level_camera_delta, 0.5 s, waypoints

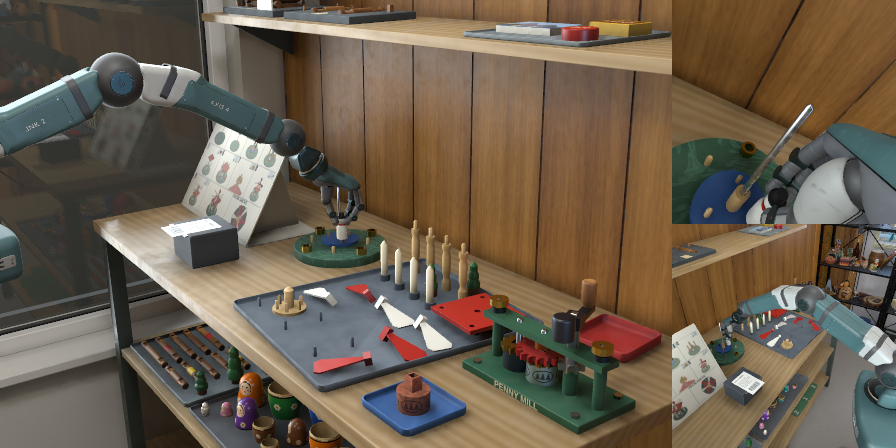R -6 548 1714, -1 99 17, 97 -3 24, 9, tips 14 34 125, 24 59 126, 6 58 125. Base. Camera 637, -1 31 95, 100 3 0

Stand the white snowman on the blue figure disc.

R500511500500500500491t502510497i499493498m500498499
